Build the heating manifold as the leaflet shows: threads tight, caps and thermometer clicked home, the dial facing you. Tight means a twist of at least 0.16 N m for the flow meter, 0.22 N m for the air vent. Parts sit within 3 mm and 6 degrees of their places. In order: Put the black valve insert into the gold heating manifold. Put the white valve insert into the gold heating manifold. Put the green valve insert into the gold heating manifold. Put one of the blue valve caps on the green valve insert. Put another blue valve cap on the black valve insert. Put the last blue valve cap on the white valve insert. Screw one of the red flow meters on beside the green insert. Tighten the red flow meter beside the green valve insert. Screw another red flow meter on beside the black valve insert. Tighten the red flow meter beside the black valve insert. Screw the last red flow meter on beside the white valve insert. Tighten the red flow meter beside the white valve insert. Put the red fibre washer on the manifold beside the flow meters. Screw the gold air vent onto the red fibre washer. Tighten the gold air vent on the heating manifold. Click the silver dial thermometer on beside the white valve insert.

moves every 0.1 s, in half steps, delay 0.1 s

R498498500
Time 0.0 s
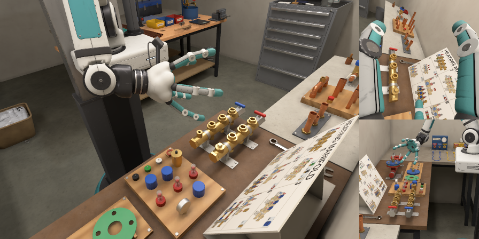C538 R508571376592525530520537409158t500410647i585472647m553573647r447573647l415472647e437466405

Ri502499499l498499499
Ri510497495l490497495
Ri519494489l481494489
Ri518494489l482494489
Ri516495489l484495489
Ri512496491l488496491
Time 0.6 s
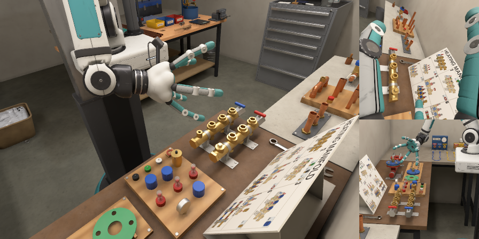C538 R508571376592525530520537409158t500410647i603466637m553573647r447573647l397466637e437466404

hold
hold
hold
B497502500
B488508500
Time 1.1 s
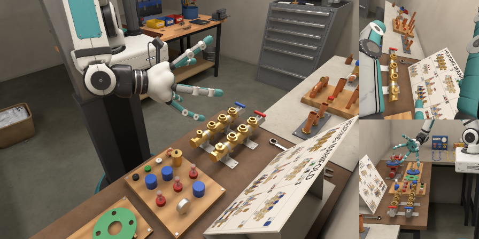C538 R508571376592525530520537409158t500410647i613463629m553573647r447573647l387463629e437466404

B476516500
R498496511 B465523500
B458527500
B455528500
B456528500
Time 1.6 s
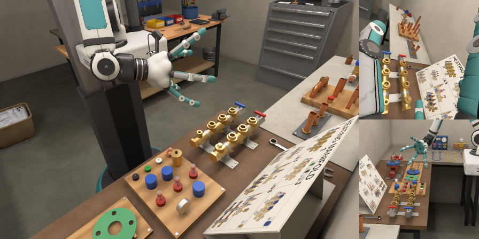C538 R506571397592525530520537409158t500410647i613463629m553573647r447573647l387463629e435466422

B461525500
B469520500
B480513500
B491506500
hold
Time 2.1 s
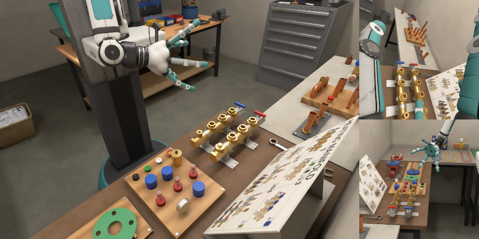C538 R504571417592525530520536409158t500410647i613463629m553573647r447573647l387463629e433466444

hold
hold
hold
hold
hold
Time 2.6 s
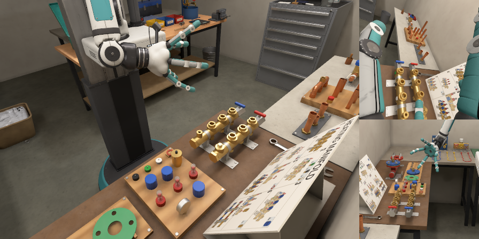C538 R504571416592525530520537409158t500410647i613463629m553573647r447573647l387463629e433466444

hold
R495506505498498502500t500502500m499499500r501499500
R489514508495494507500t500505500m497496500r503496500
R484524513494490511500t500508500m495494500r505494500
R479532517491486516500t500509500m494492500r506492500
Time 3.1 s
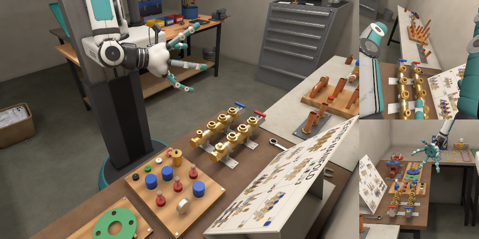C538 R503574418590529533521536409156t500414647i613463629m551570647r449570647l387463629e433466444

R473540520490482520500t500510500m494492500r506492500
R468544521488478523500t500508500m494492500r506492500
R461546520486476523500t500506500m494491500r506492500
R459546519484476524500t500505500m494491500r506491500
R456544515484476522500t500506500m494491500r506491500
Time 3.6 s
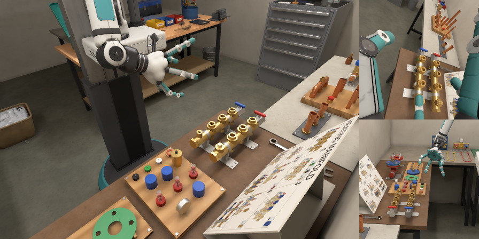C538 R494586423575550544532531410126t500427647i613463629m541557647r459557647l387463629e433467444

R453540512484476522500t500507500m494491500r506491500
R450538506484476522500t500508500m493491500r506491500
R452538504484476520500t500508500m493491500r507491500
R451536500482476520500t500508500m493491500r507491500
R450534496482476520500t500508500m493491500r507491500
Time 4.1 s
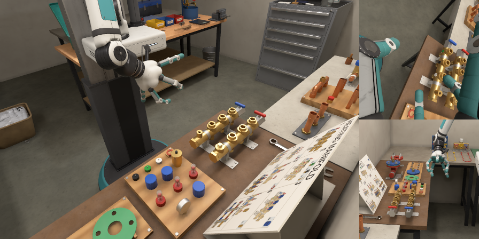C538 R481599425553569549547525415096t500439647i613463629m531543647r468544647l387463629e433467443

R449530492481476518500t500508500m493490500r507490500
R449530488481474518500t500509500m493490500r507490500
R449528482481474518500t500510500m493490500r507490500
R452524477481476516500t500510500m493491500r507491500
R454522473479476515500t500511499m493491499r507491499
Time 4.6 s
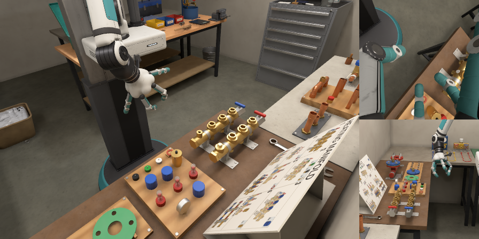C538 R467608421529585545562519424064t500453647i613463629m521529647r479530647l387463629e434467443

R455520470479474515500t500511499m496495499r504495499
R458518466479474515500t500511500m497495500r503495500
R461516461478476513500t500511500m498496500r503496500
R466514456476476511500t500511500r502497500
R470512451476476511500t500506497i499500501m495494497r505494497l501500501
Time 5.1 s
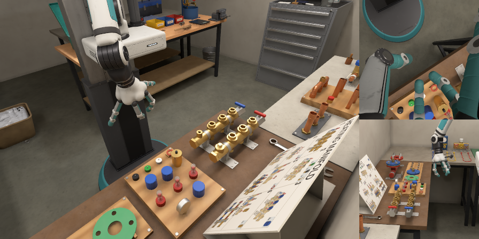C538 R455613410509595531577513437038t500470647i613463629m515521647r485521647l387463629e434467442

R475510446475478509500t500501500i500501500m499500500r500499500l500501500
R482506440473480506500t500501501i500501500l500501500
R493502434470482502500t500505498i499500501m498496498r502497498l501500501
R504500430467484501500t500515493i498500502m492489494r508489494l502500502
R513496426467490497500t500500501i503499497m501501501r499501501l498499497
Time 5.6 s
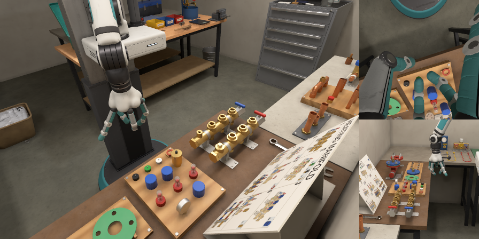C538 R450616393500600507587503451027t500477645i610464632m512517645r487517645l390464632e434468442

R521492424466496493500t500500501i501500499m500500501r501500500l499500499
R521490432470498492500t500493504i503499497m505507503r495507503l497499497
R517488445474500493500
R512490461480500494500
R509492474487500495500
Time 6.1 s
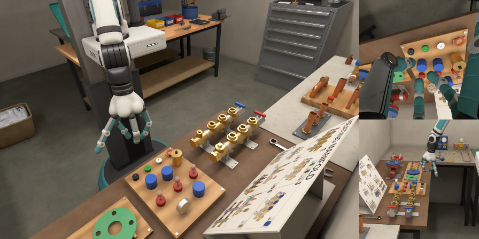C538 R456614374506598480589486456030t500476646i613464629m513519646r486519646l388464630e435468441

R503494487493500497500
R499496496
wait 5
R498498502
hold
hold
R496508493504500501500
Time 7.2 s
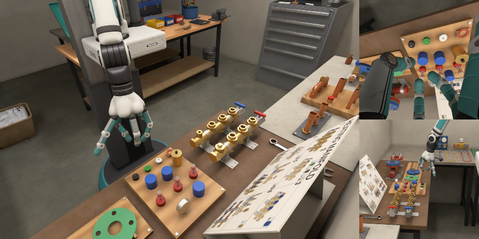C538 R457613371508597476588482457032t500476646i613463629m514520646r486520646l388464629e435468441

R495522485509500502500
R491536475515500505500
R490546469520500506500
R488550470522500506500
R487550474520500506500
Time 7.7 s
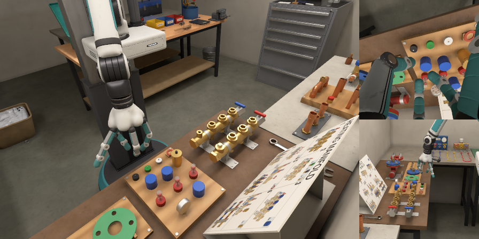C538 R456621366504599486589490456032t500476646i613463629m514520646r486520646l388464629e437476432

R488540480515498505500
R491528487513498503500
R495512497
R498502500
hold
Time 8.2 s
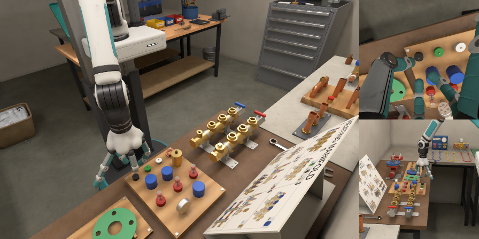C538 R453630361500600500590500456032t500476646i613463629m514520646r486520646l388464629e438487421

hold
R500512500
R500526500
R500540500
R498548502
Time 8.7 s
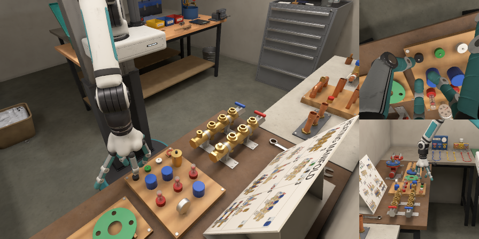C538 R453633361500600500590500456032t500476646i613463629m514520646r486520646l388464629e438489420

R498548502
R498540500t500501500m500499500
R498526502t500505500m498497500r502497500
R498516502r504494500
Rt500505500m497497500r502497500
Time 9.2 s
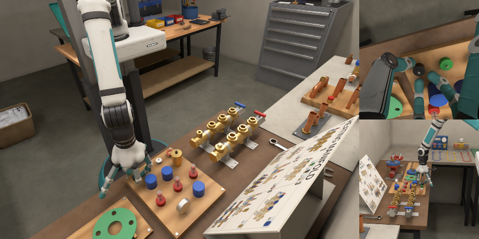C538 R453645361500600500590500456030t500477646i613463629m514519646r486519646l388464629e439496415

Rt500505500m497497500r503497500
Rm497496500r503497500
Rt500501500m499498500r501498500
R500496502t500510494i497501503m495493495r505493495l502501502
R500482502t500519488i494502505m491487490r509487490l506502505
